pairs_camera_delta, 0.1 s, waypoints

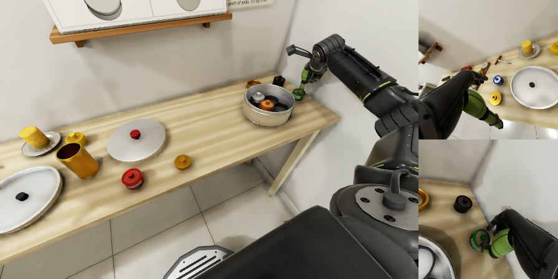R 393 -224 717, 2 63 78, 46 -70 55, 20, tips 15 22 124, 15 71 125, 6 43 74, -10 40 66, -22 39 59. L -541 119 233, -2 64 77, 80 47 -37, 96, tips 15 12 123, 21 -106 124, 4 -106 125, -13 -107 122, -28 -104 102. Base. Camera 450, 0 -66 -75

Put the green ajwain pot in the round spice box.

R: position x=+0 y=+4 z=+4 rotation rx=+0.2 ry=-0.4 rz=+0.1 grip=-1 thumb thumb_x=+0 thumb_y=+3 thumb_z=+0 index index_x=+0 index_y=-2 index_z=+0 middle middle_x=+0 middle_y=+0 middle_z=-1 ring ring_x=+0 ring_y=+0 ring_z=+0 little little_x=+0 little_y=+0 little_z=-1 | L: position x=+0 y=+0 z=+0 rotation rx=+0.1 ry=+0.1 rz=+0.0 | base forward=+0 left=+0 turn_left=+0.0
